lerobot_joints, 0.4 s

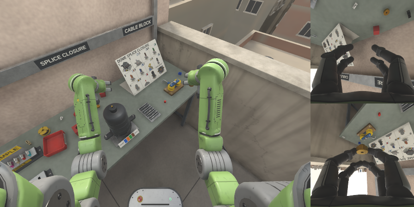R joints -1 -9 67 79 37 -115 -51, 625 -191 1135, 68 0 -73, 0 100 0, 19, tips 19 -17 145, 18 18 146, -18 5 145, -18 -4 145. L joints 13 -6 57 73 34 -97 -66, 651 306 1053, 67 7 -74, -11 99 0, 43, tips 18 30 147, 18 -29 147, -18 -30 147, -18 30 147. Torso joints 759. Base. Head 0 52. Camera 109 0 1599, 61 0 -79, 0 -100 0
{"right_j1.pos": -1.0, "right_j2.pos": -8.7, "right_j3.pos": 66.8, "right_j4.pos": 79.0, "right_j5.pos": 37.5, "right_j6.pos": -115.1, "right_j7.pos": -51.3, "right_grip.pos": 15, "right_thumb_x.pos": 18.8, "right_thumb_y.pos": -17.5, "right_thumb_z.pos": 145.4, "right_index_x.pos": 18.4, "right_index_y.pos": 18.0, "right_index_z.pos": 146.0, "right_middle_x.pos": -18.4, "right_middle_y.pos": 5.3, "right_middle_z.pos": 145.1, "right_ring_x.pos": -18.4, "right_ring_y.pos": -4.2, "right_ring_z.pos": 145.2, "left_j1.pos": 12.7, "left_j2.pos": -6.1, "left_j3.pos": 57.1, "left_j4.pos": 72.7, "left_j5.pos": 34.1, "left_j6.pos": -97.3, "left_j7.pos": -65.7, "left_grip.pos": 34, "left_thumb_x.pos": 18.2, "left_thumb_y.pos": 29.5, "left_thumb_z.pos": 146.7, "left_index_x.pos": 18.4, "left_index_y.pos": -29.1, "left_index_z.pos": 146.9, "left_middle_x.pos": -18.4, "left_middle_y.pos": -30.1, "left_middle_z.pos": 146.9, "left_ring_x.pos": -18.4, "left_ring_y.pos": 30.1, "left_ring_z.pos": 146.5, "t1.pos": 759.0, "forward.pos": 0.0, "left.pos": 0.0, "turn_left.pos": 0.0, "pan.pos": 0.0, "tilt.pos": 52.1}

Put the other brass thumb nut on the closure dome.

{"right_j1.pos": -1.0, "right_j2.pos": -8.7, "right_j3.pos": 66.8, "right_j4.pos": 79.0, "right_j5.pos": 37.5, "right_j6.pos": -115.2, "right_j7.pos": -51.2, "right_grip.pos": 3, "right_thumb_x.pos": 18.7, "right_thumb_y.pos": 5.7, "right_thumb_z.pos": 134.4, "right_index_x.pos": 18.4, "right_index_y.pos": -17.9, "right_index_z.pos": 126.0, "right_middle_x.pos": -18.4, "right_middle_y.pos": -26.2, "right_middle_z.pos": 123.6, "right_ring_x.pos": -18.4, "right_ring_y.pos": 27.1, "right_ring_z.pos": 123.7, "left_j1.pos": 19.4, "left_j2.pos": -0.7, "left_j3.pos": 46.9, "left_j4.pos": 66.4, "left_j5.pos": 29.7, "left_j6.pos": -82.8, "left_j7.pos": -74.2, "left_grip.pos": 33, "left_thumb_x.pos": 18.2, "left_thumb_y.pos": 28.5, "left_thumb_z.pos": 146.7, "left_index_x.pos": 18.4, "left_index_y.pos": -29.4, "left_index_z.pos": 146.8, "left_middle_x.pos": -18.4, "left_middle_y.pos": -29.3, "left_middle_z.pos": 146.4, "left_ring_x.pos": -18.4, "left_ring_y.pos": 29.7, "left_ring_z.pos": 146.5, "t1.pos": 759.0, "forward.pos": -0.1, "left.pos": 0.0, "turn_left.pos": 0.0, "pan.pos": 0.0, "tilt.pos": 52.1}
